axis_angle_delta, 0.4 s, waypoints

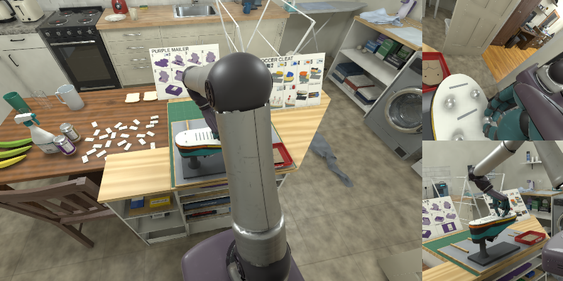R 463 -59 231, 1 -2 -100, -89 -45 0, 9, tips 15 33 124, 24 58 125, 6 58 125, -10 43 56, -22 42 51. Base. Camera 17 130 770, 62 -21 -76, -31 -95 0

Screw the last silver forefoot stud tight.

position: 0.0 0.1 -0.1; rotation: 0.10 0.04 -0.99 6.4; gripper: 0.0; thumb: 0.3 1.0 -0.3; index: -0.1 -0.6 -0.1; middle: 0.0 -0.3 -0.1; ring: 0.0 0.0 0.0; little: 0.1 -0.1 0.0
base: 0.0 0.0 0.0
